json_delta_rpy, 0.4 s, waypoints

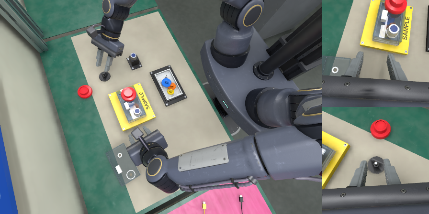R 582 -284 71, 52 32 -79, 53 -85 0, 32. L 557 34 94, 8 -62 -78, -99 -13 0, 46. Camera 562 127 687, -19 -24 -95, -91 42 7

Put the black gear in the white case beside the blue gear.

{"right": {"position": {"x": 0.1, "y": -0.3, "z": 0.1}}, "left": {"position": {"x": 111.4, "y": 96.0, "z": -8.3}, "rotation": {"roll": -2.3, "pitch": -0.4, "yaw": -1.4}}}
